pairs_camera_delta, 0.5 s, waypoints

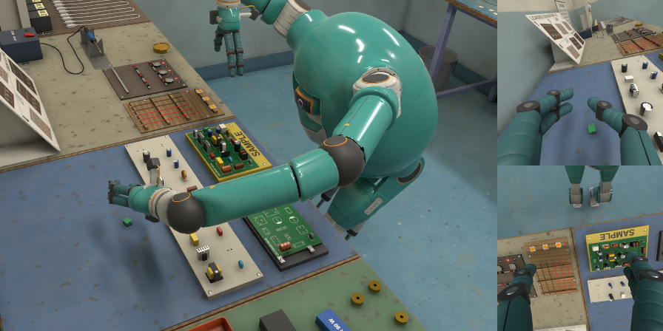R -59 -286 1385, -5 79 61, 37 59 -72, 126, tips 0 -75 146, 12 74 147, -12 74 147. L -261 49 1104, -64 -16 75, 76 -3 64, 21, tips 0 20 145, 12 -18 147, -12 -19 146. Base. Camera 834, 5 -79 -61

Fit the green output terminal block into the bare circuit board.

R: position x=+0 y=+0 z=+0 | L: position x=-4 y=+74 z=+57 rotation rx=-0.1 ry=-0.1 rz=-0.5 middle middle_x=+0 middle_y=+0 middle_z=+0 | base forward=+0 left=+0 turn_left=+0.0
